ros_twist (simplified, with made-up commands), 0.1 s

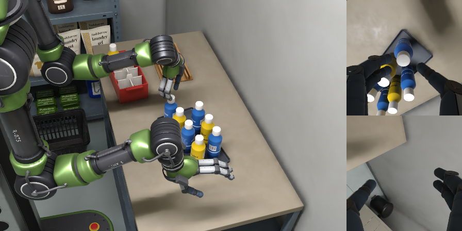R 524 -288 238, 78 -11 -62, 61 -9 78, 100, tips 0 -59 146, 12 58 147, -12 58 147. L 511 168 173, -1 0 -100, 68 74 0, 42, tips 0 30 146, 12 -29 147, -12 -29 147. Base. Camera 249 -890 1153, 17 68 -71, 98 -22 3

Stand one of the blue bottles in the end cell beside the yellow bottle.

right_twist: {linear: {x: 0.000, y: 0.000, z: 0.000}, angular: {x: 0.00, y: 0.00, z: 0.00}}
right_gripper: {position: 0.100}
right_thumb: {thumb_x: 0.000, thumb_y: 0.000, thumb_z: 0.000}
right_index: {index_x: 0.000, index_y: 0.000, index_z: 0.000}
right_middle: {middle_x: 0.000, middle_y: 0.000, middle_z: 0.000}
left_twist: {linear: {x: -0.005, y: 0.002, z: -0.048}, angular: {x: 0.03, y: -0.05, z: -0.04}}
left_gripper: {position: 0.041}
left_thumb: {thumb_x: 0.000, thumb_y: -0.020, thumb_z: 0.000}
left_index: {index_x: 0.000, index_y: 0.014, index_z: -0.003}
left_middle: {middle_x: 0.000, middle_y: 0.021, middle_z: 0.000}
cmd_vel: {linear: {x: 0.000, y: 0.000}, angular: {z: 0.00}}
